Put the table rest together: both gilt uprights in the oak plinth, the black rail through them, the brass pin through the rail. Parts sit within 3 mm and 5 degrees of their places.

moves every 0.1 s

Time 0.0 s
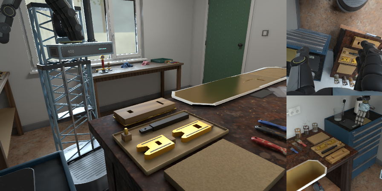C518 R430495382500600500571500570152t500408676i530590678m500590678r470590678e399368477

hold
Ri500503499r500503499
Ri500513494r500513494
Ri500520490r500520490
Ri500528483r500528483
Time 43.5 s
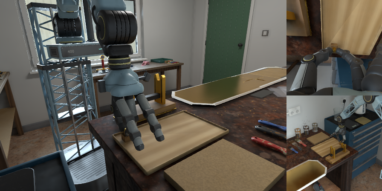C518 R483563370501600498557497418009t500483676i530625657m500515679r470624657e437413441

Rt500503498i500495505m500493497r500494505
Rt500505498i500493506m500492497r500493506
Ri500492506m500493498r500492506
Ri500493506r500492506
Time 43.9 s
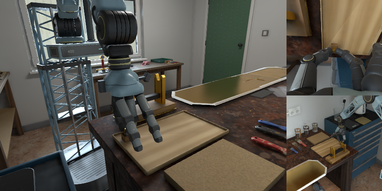C518 R483563370501600498557497418008t500483676i530617664m500514678r470617663e437413441

Ri500492506r500492506
Ri500493505r500492505
Ri500499501r500493505
R500496500
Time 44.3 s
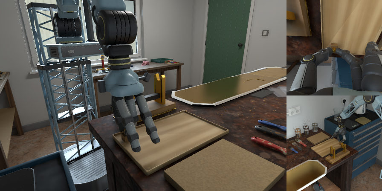C518 R483563370501600498557497418008t500483676i530608670m500514679r470608670e437413441

R500491500
R499487500
R499484501
R499477503501499499500
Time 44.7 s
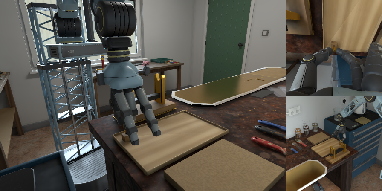C518 R483558370501600498557497418008t500483676i530613667m500514679r470606671e436410442

R499471508502498498500
R496472520502498497500
R494477533502498497500
R493484542502498497500
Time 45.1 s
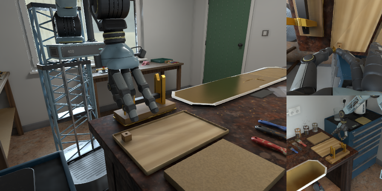C518 R482547378505600500559497420008t500483676i530613667m500514679r470606671e430399448

R491489545503498497500
R489495545503498498500
R486499542503498498500
R487501533502498498500
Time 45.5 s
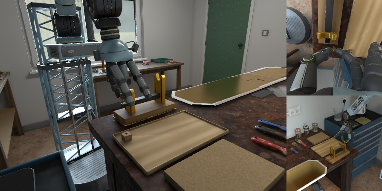C518 R477545399510599503562496422008t500483676i530613667m500514679r470606671e424389456

R490502521502499498500
R495502510
hold
hold
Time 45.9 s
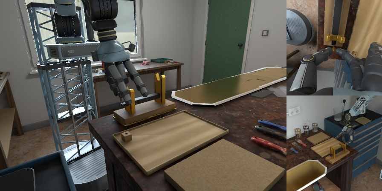C518 R475545403511599504562497422008t500483676i530613667m500514679r470606671e421387457

hold
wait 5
R501500501
R503500502
R504500503
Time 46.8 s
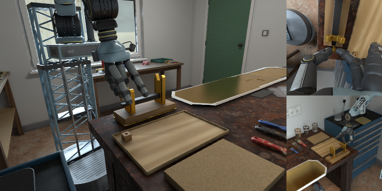C518 R475545403511599505562497422008t500483676i530613667m500514679r470606671e422387457

R504501503
R504501504
R504501504
R504501503
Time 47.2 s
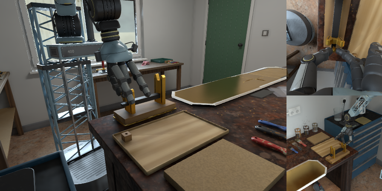C518 R477546405511599505562497422008t500483676i530613667m500514679r470606671e423387457

R504501503
R504502503
R503504502
R501505501
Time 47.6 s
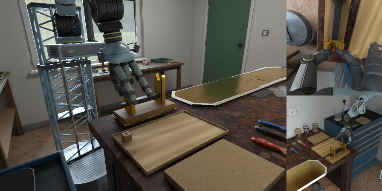C518 R479547406511599505562497422008t500483676i530613667m500514679r470606671e424387457

R500505500
R500505500
R500505500
R500505500
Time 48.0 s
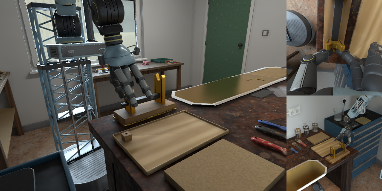C518 R479549406511599505562497422008t500483676i530613667m500514679r470606671e425389456

R500505500
R500505500
R500505500
R500504500
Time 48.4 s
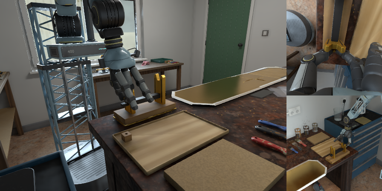C518 R479551406511599505562497422008t500483676i530613667m500514679r470606671e425390455

R500499500
R500498500
hold
hold
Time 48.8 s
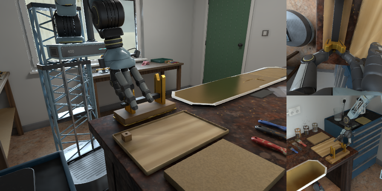C518 R479551406511599505562497422008t500483676i530613667m500514679r470606671e425390455

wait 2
R500500500t500503499
R500501500t500501500i500501500m500497499
Rt500499500m500501500
hold
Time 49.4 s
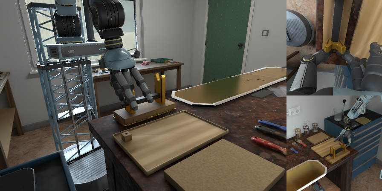C518 R479551406511599505562497422010t500482676i530613667m500515679r470606671e426390455

Rt500499500i500499501m500501500
Rt500499500i500500501m500501500
Rt500497500m500502500
Rt500494500i500502498m500506500r500504497
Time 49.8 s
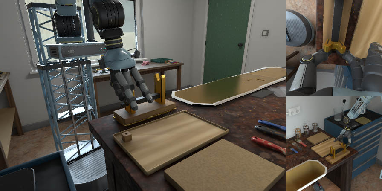C518 R479551406511599505562497422013t500480676i530612667m500517679r470606671e426390455

Rt500491500i500507494m500509500r500511492
R499498499t500499500i500506495m500501500r500514490
R494492496t500499500m500501500r500512491
R490484493t500497500m500503499r500508494
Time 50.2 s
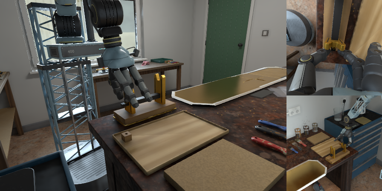C518 R479550405511599505562497422022t500476676i530613667m500521679r470619662e425389455

R487477491t500492500i500512490m500508499r500505496
R487473491t500489500m500510500r500503497
R489471492t500488500m500511500
R492469494t500488500m500512500r500501499
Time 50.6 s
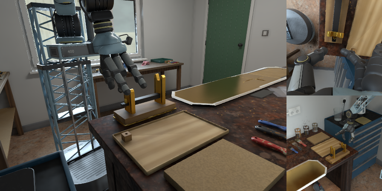C518 R473537402511599504562496422044t500465676i530623658m500532678r470621660e418384459

R494468495t500488500i500502498m500512500
R495470496t500488500m500511500r500503497
R495474497t500492500r500504496
R497480498i500502498
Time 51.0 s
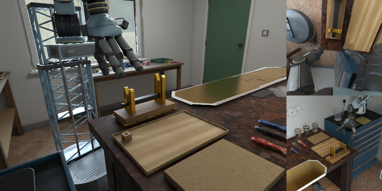C518 R470525400511599504562496422068t500453676i530623659m500544678r470621660e414378466

R498490499r500503497
Ri500503497
hold
Rr500503497
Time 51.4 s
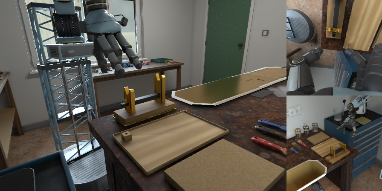C518 R470524400511599505562497422069t500452676i530622659m500545678r470620661e413377467

hold
Rr500503497
Rr500503497
Rr500503497
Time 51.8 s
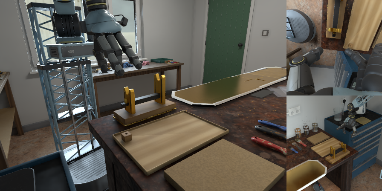C518 R470524400511599505562497422069t500452676i530622659m500545678r470618663e413377467

Rr500506494
hold
hold
hold
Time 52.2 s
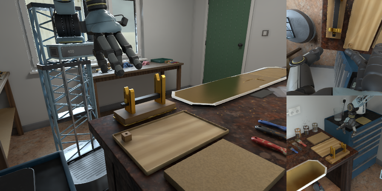C518 R470524400511599505562497422069t500452676i530622659m500545678r470618663e413377467

done
